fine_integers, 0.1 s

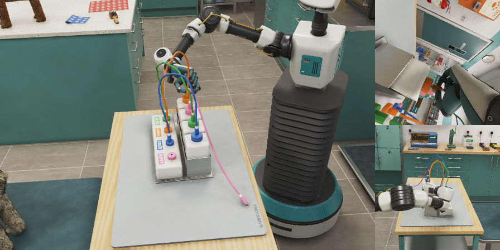R 595 -375 1033, 88 39 -28, -40 92 3, 0, tips 14 36 105, 18 58 108, 7 44 63, -10 42 56, -22 42 51. Base. Camera 1699 206 1741, -73 -39 -57, -45 89 -3
59524,-37454,103328,-3627,18297,3126,19,1399,3614,10499,1830,5839,10773,663,4427,6304,-963,4217,5616,-2171,4163,5138,0,0,0

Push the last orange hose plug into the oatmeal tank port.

59629,-37643,102339,-3941,18282,3287,0,2086,5834,8972,2362,3436,9040,663,4429,6295,-970,4232,5582,-2137,4167,5144,0,-14,2
